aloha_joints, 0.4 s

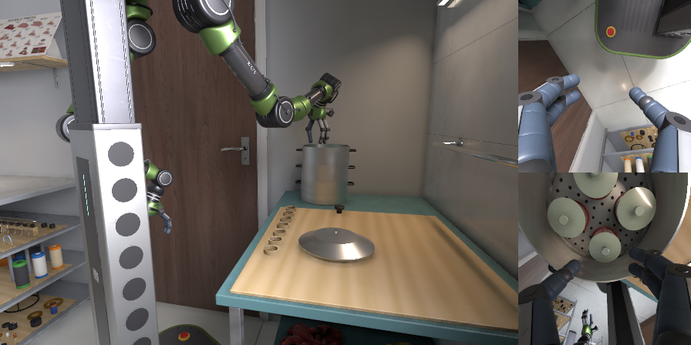R joints 0 39 76 38 -100 119, 691 -150 1078, -1 0 -100, -29 -96 1, 62, tips 0 -40 146, 12 39 146, -12 39 147. L joints -2 -40 101 1 -92 1, 107 219 711, 15 0 -99, -99 0 -15, 64, tips 0 41 145, 12 -40 146, -12 -40 146. Torso joints 714. Base. Camera -374 -878 1163, 69 70 -18, 71 -70 -1
[-0.027, -0.706, 1.755, 0.014, -1.597, 0.025, 0.50, 0.000, 0.041, 0.145, 0.012, -0.040, 0.146, -0.012, -0.040, 0.146, -0.007, 0.687, 1.328, 0.670, -1.741, 2.082, 0.49, 0.000, -0.040, 0.146, 0.012, 0.039, 0.146, -0.012, 0.039, 0.147, 0.714, 0.000, 0.000, 0.000]

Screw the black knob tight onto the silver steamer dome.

[-0.031, -0.710, 1.762, 0.016, -1.600, 0.029, 0.51, 0.000, 0.041, 0.145, 0.012, -0.040, 0.146, -0.012, -0.040, 0.146, -0.007, 0.691, 1.331, 0.670, -1.749, 2.089, 0.49, 0.000, -0.040, 0.146, 0.012, 0.039, 0.147, -0.012, 0.039, 0.147, 0.723, 0.000, 0.000, 0.000]
